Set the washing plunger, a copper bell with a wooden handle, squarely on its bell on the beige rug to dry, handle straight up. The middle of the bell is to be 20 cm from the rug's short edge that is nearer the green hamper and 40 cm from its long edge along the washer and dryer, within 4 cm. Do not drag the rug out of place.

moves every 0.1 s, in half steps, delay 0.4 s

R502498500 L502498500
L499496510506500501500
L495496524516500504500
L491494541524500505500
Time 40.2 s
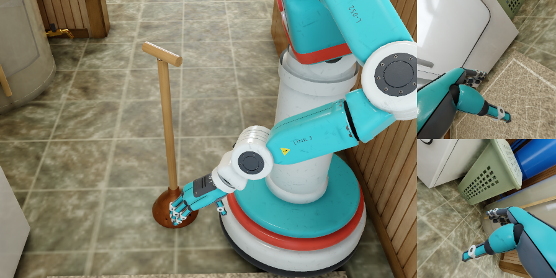C541 R440597500500600500400500495064t510492581i514569582m503570583r492570580l481569568e507581501 L501631359500600500600500505063t510508581i514431582m503430583r492430580l481431568e563566357

L485490557532500506500
L482488568538500506500
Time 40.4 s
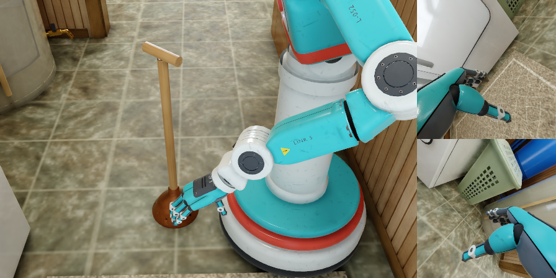C541 R440597500500600500400500495064t510492581i514569582m503570583r492570580l481569568e507581501 L501631359500600501600500505063t510508581i514431582m503430583r492430580l481431568e563566357

L481490574537500508500
L481490578537500508500
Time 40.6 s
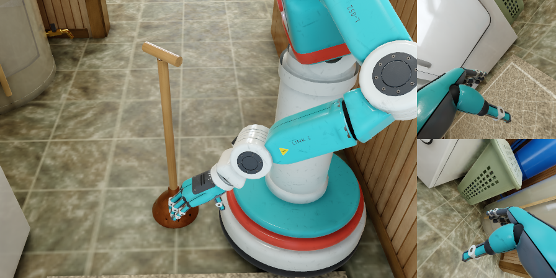C541 R440597500500600500400500495064t510492581i514569582m503570583r492570580l481569568e507581501 L500630362499600508600501505063t510508581i514431582m503430583r492430580l481431568e562565357

L481488580539500507500
L481488580539500507500
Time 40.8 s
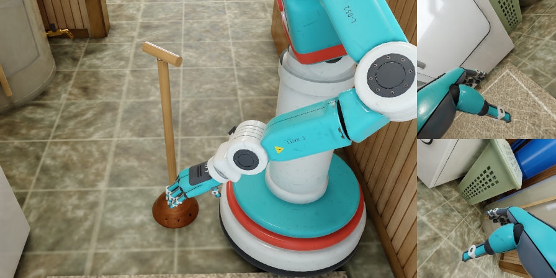C541 R440597500500600500400500495064t510492581i514569582m503570583r492570580l481569568e507581501 L498629370497598521600502505063t510508581i514431582m503430583r492430580l481431568e561565356

L480488582537500508500
L480488584537500508500
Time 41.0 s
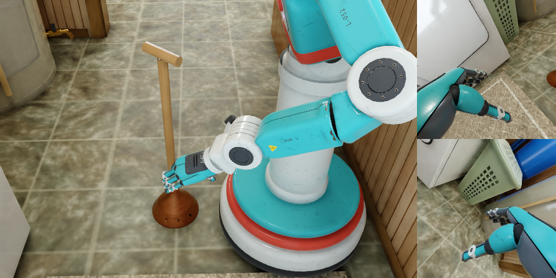C541 R440597500500600500400500495064t510492581i514569582m503570583r492570580l481569568e507581501 L496628378494594534600504506063t510508581i514431582m503430583r492430580l481431568e559566356

L478490582538500506500
L479490580538500506500
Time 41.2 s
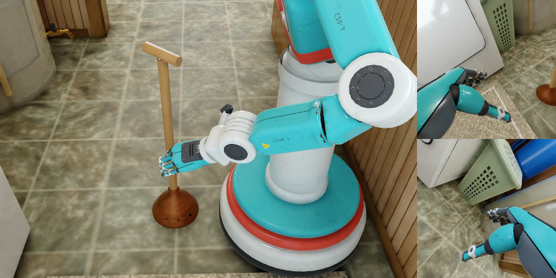C541 R440597500500600500400500495064t510492581i514569582m503570583r492570580l481569568e507581501 L493627387492588547600506506063t510508581i514431582m503430583r492430580l481431568e557569357

L481490580537500508500
L481490576537500508500
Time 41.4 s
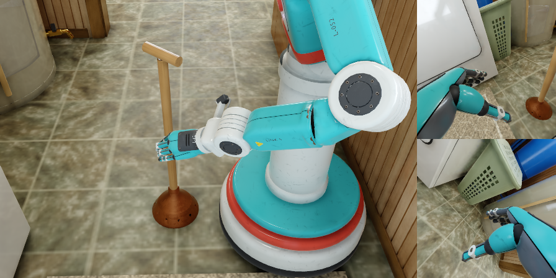C541 R440597500500600500400500495064t510492581i514569582m503570583r492570580l481569568e507581501 L491626396489580559599508507063t510508581i514431582m503430583r492430580l481431568e556572358

L482492570538500506500
L486494565538500506500
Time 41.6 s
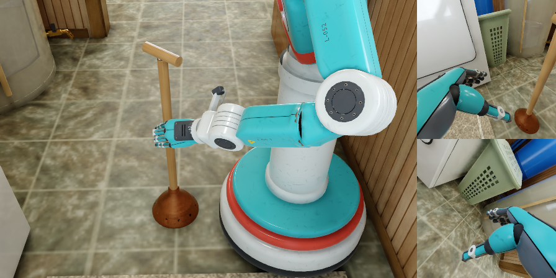C541 R440597500500600500400500495064t510492581i514569582m503570583r492570580l481569568e507581501 L488625405488571570599509509063t510508581i514431582m503430583r492430580l481431568e553576360

L489494561538500506500
L490494555538500506500
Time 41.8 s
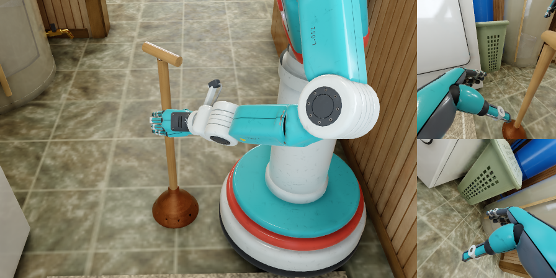C541 R440597500500600500400500495064t510492581i514569582m503570583r492570580l481569568e507581501 L486624414486560579599511510063t510508581i514431582m503430583r492430580l481431568e548579361

L490496549537502508500
L491496539539502509500
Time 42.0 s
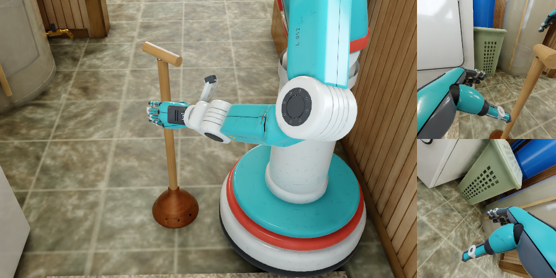C541 R440597500500600500400500495064t510492581i514569582m503570583r492570580l481569568e507581501 L484623422484548586599511512063t510508581i514431582m503430583r492430580l481431568e541580363

L495498530538500506500
L498500520534500506500
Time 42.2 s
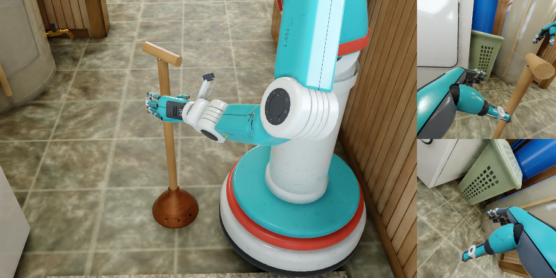C541 R440597500500600500400500495064t510492581i514569582m503570583r492570580l481569568e507581501 L482622428483535592598512514063t510508581i514431582m503430583r492430580l481431568e536583366

L499500512528500505500
L500500504518500504500
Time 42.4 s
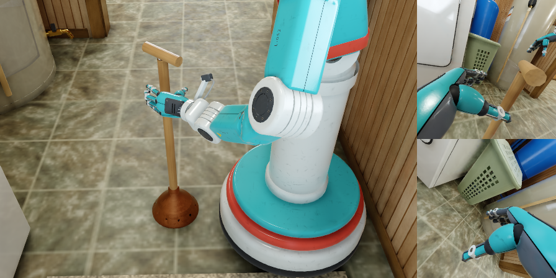C541 R440597500500600500400500495064t510492581i514569582m503570583r492570580l481569568e507581501 L481621433483521596598513515063t510508581i514431582m503430583r492430580l481431568e532586370

hold
L502498500
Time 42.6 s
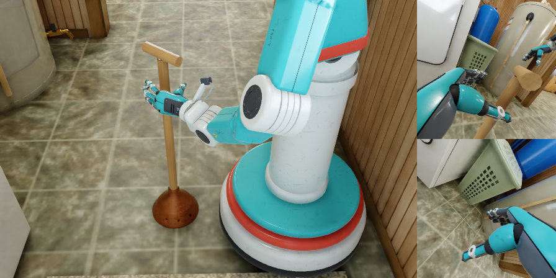C541 R440597500500600500400500495064t510492581i514569582m503570583r492570580l481569568e507581501 L481621436482507598598513517063t510508581i514431582m503430583r492430580l481431568e529588374

hold
hold
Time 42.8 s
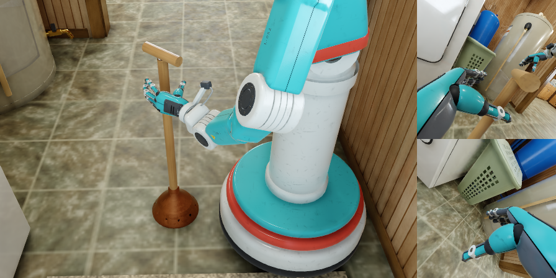C541 R440597500500600500400500495064t510492581i514569582m503570583r492570580l481569568e507581501 L480621437482497598598513518063t510508581i514431582m503430583r492430580l481431568e528589378

hold
L497500522t500494501i500506501m500507500r500507500l500505503
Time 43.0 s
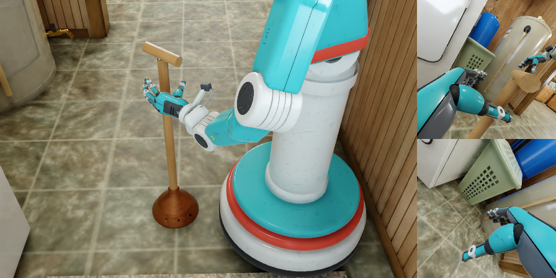C541 R440597500500600500400500495064t510492581i514569582m503570583r492570580l481569568e507581501 L480621437482496598597513518063t510508581i514431582m503430583r492430580l481431568e527590379

L493500545t500488501i500512501m500512500r500512500l500509504
L489500561t500487500i500513500m500512500r500512500l500510504
L488500567t500490500i500510500m500512500r500512500l500510502
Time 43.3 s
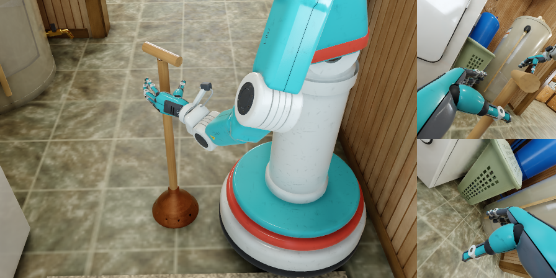C541 R440597500500600500400500495064t510492581i514569582m503570583r492570580l481569568e507581501 L480621437482496598597513518063t510508581i514431582m503430583r492430580l481431568e528590379

L489500561t500496500i500503500m500505500r500505500l500507501
L492498549t500495500i500504500m500505500r500505500l500505500
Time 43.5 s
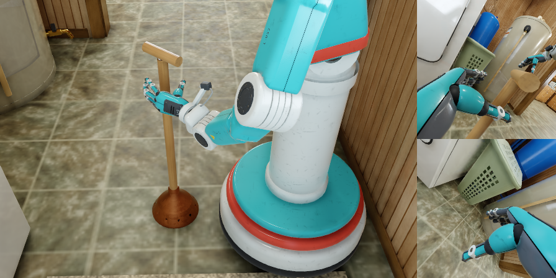C541 R440597500500600500400500495064t510492581i514569582m503570583r492570580l481569568e507581501 L480621439482496598597513518063t510506582i514432583m503432583r492431580l481432568e527590380

L496498534t500490499i500504500m500501500
L498498520t500497500i500503500m500502500
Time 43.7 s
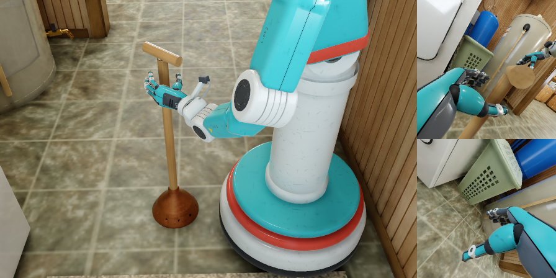C541 R440597500500600500400500495064t510492581i514569582m503570583r492570580l481569568e507581501 L479621446482496598597513518046t510497582i514442583m503441583r492441580l481440571e526592385

L499498510t501489498i500506499m500504499
Lt500503500i500500499m500501500
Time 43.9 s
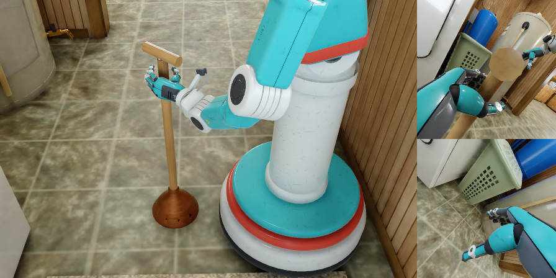C541 R440597500500600500400500495064t510492581i514569582m503570583r492570580l481569568e507581501 L477621453482496598597514518037t510493582i514446583m503446583r492446580l481445572e525593391

Li500499500
hold
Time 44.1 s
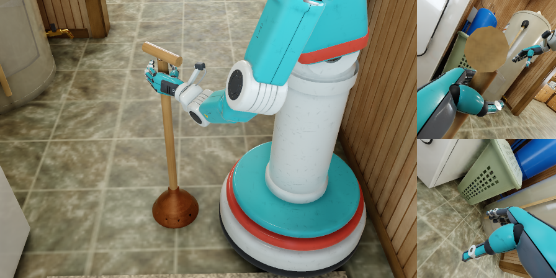C541 R440597500500600500400500495064t510492581i514569582m503570583r492570580l481569568e507581501 L477621457482496598597514518032t510489582i514448583m503448583r492448580l481447572e524594394

hold
hold
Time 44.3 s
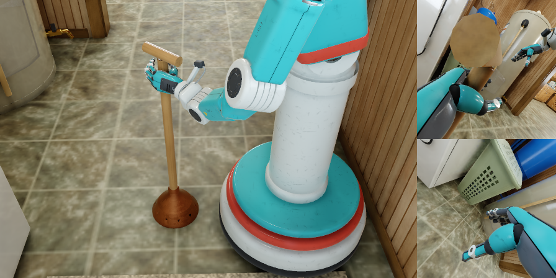C541 R440597500500600500400500495064t510492581i514569582m503570583r492570580l481569568e507581501 L476621458482496598597513518027t510486582i514450583m503449583r492448580l481448572e524594396

L502498498
L504496496
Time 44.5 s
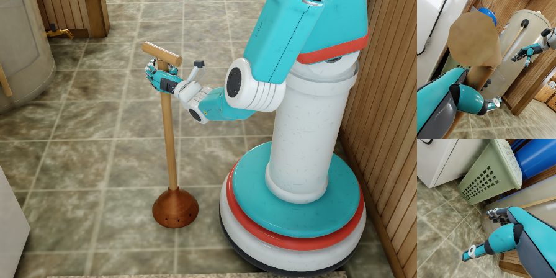C541 R440597500500600500400500495064t510492581i514569582m503570583r492570580l481569568e507581501 L476621458482496598597514518027t510487582i514450582m503449583r492448580l481448572e524594396

hold
L502498498
hold
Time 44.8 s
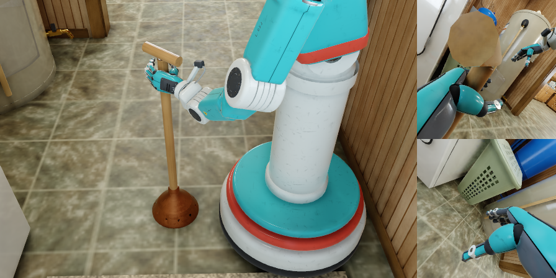C541 R440597500500600500400500495064t510492581i514569582m503570583r492570580l481569568e507581501 L476621458482496598597513518031t510489582i514449583m503449583r492448580l481448572e524594396

hold
Lt498511500i500509500m500510500r500509500l500510500
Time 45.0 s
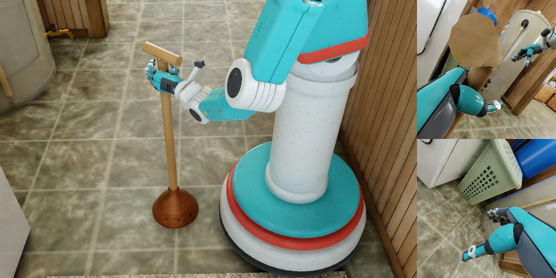C541 R440597500500600500400500495064t510492581i514569582m503570583r492570580l481569568e507581501 L476621458482496598597514518031t510490582i514449583m503449583r492448580l481448572e524594395

Li500513498m500513497r500513497l500514499
Li500515496m500514494r500514496l501513498
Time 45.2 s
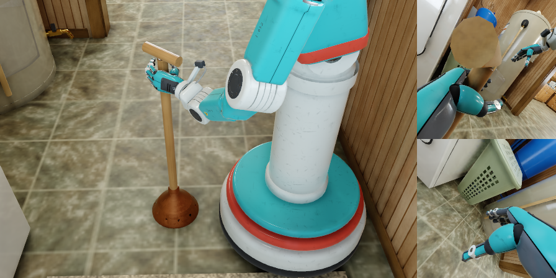C541 R440597500500600500400500495064t510492581i514569582m503570583r492570580l481569568e507581501 L477621458482496598597513518031t510490582i514449583m503449583r492448580l481448572e524594395

Li500514495m501513493r501513494l504512497
Lt500502500i499513493m501512492r501512493l505511495
Lt500501500i499512492m500511491r501511492l504510494
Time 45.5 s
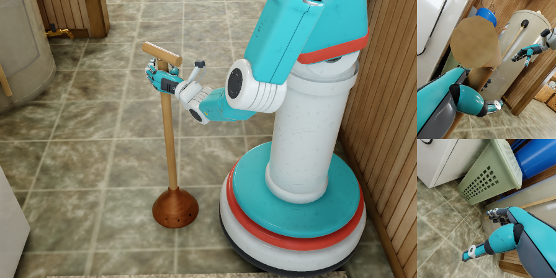C541 R440597500500600500400500495064t510492581i514569582m503570583r492570580l481569568e507581501 L477621458482496598597513518031t510492582i514451583m503451583r492450580l481450572e524594395

Li498511492m500510490r502510491l504510493
Li499509492m500509489r501509490l504509492
